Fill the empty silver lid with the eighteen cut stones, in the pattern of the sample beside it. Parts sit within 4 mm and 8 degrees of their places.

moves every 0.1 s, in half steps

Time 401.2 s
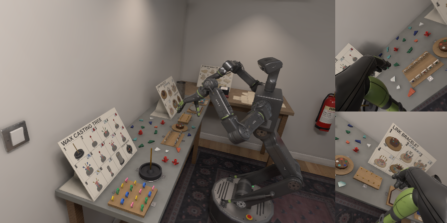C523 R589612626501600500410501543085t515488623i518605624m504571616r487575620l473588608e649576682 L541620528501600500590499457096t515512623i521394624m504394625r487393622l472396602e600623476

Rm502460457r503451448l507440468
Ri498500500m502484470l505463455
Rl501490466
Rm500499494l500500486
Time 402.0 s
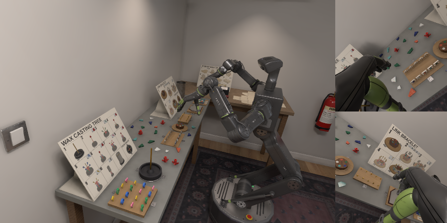C523 R589609626501600500410501543072t515488623i515606624m506544575r490540567l478539560e649575682 L541617528501600500590499457096t515512623i521394624m504394625r487393622l472396602e599622477

R502456501r500500499e499452498 L504458499e499454502
R504462501e499454498 L502462501e498456501
R504472501e499462498 L502470501e500462500
R502488501 L504486501
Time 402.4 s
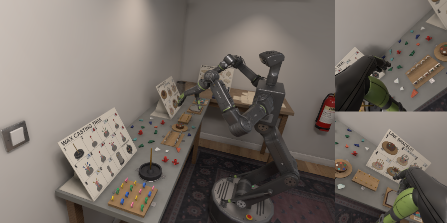C523 R589601626501600500410501543072t515488623i515606624m506544575r490540566l478539560e649565682 L541609528501600500590499457096t515512623i521394624m504394625r487393622l472396602e600612476

hold
R504502501
hold
hold
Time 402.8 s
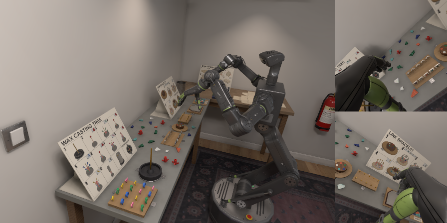C523 R589601626501600500410501543072t515488623i515606624m506544575r490540566l478539560e649565682 L541609528501600500590499457096t515512623i521394624m504394625r487393622l472396602e600612476

L505488503
L506472507
L510456514e472480525
L514448521501500502500e472464525
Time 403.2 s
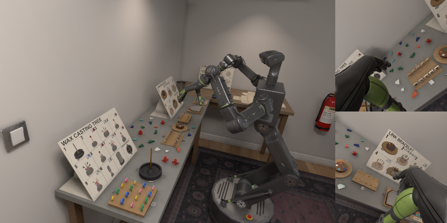C523 R589601626501600500410501543072t515488623i515606624m506544575r490540566l478539560e649565682 L542601530501600500590499457096t515512623i521394624m504394625r487393622l472396602e596610479

L520450532e475460522
L524462539e477466521
L521476536e482476518
L516490527501498502500e489486512
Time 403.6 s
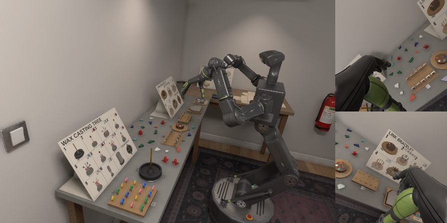C523 R589601626501600500410501543072t515488623i515606624m506544575r490540566l478539560e649565682 L545594537500600500590500457096t515512623i521394624m504394625r487393622l472396602e592603483

L510500514e493492506
L506502505500500500500e495496504
Le495498504
hold
hold
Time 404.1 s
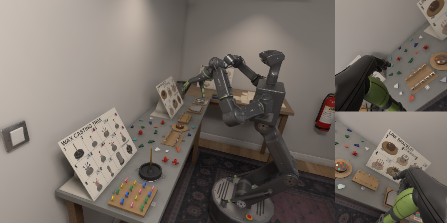C523 R589601626501600500410501543072t515488623i515606624m506544575r490540566l478539560e649565682 L546594538500600500591500458096t515512623i521394624m504394625r487393622l472396602e592603483

hold
L505502503
hold
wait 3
R504504499496502499500
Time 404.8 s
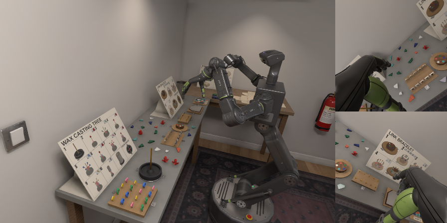C523 R589601626501600500410501543072t515488623i515606624m506544575r490540566l478539560e649564682 L546594538500600500591500458096t515512623i521394624m504394625r487393622l472396602e592603483

R505506494491504498500
R505510488485504498500e502502499
R506514484480508495500e504502501
R508516479473512493500e503502503 Le499494502
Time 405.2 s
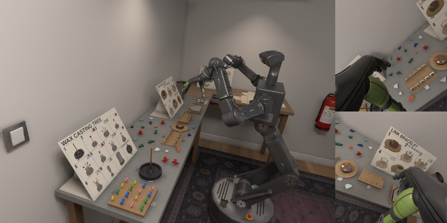C523 R589603623503599489412508546072t515488623i515606624m506544575r490540566l478539560e649566683 L546594538500600500591500458096t515512623i521394624m504394625r487393622l472396602e592604484

R509516474466514491500e502504506 L504500501
R510518470461518488500e502506508
R511518466454522486500e505508509
R511512459449528483500e505508509
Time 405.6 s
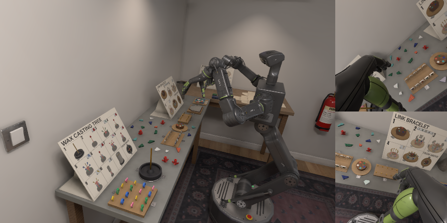C523 R591606615508591460420530552072t515488623i515606624m506544575r490540566l478539560e650567685 L546594538500600500591500458096t515512623i521394624m504394625r487393622l472396602e592603483

R511508457444532479500e503510510
R510502455440536473500e506510513
R508494456437542468500e506512513
R504486457433548463500e506514513
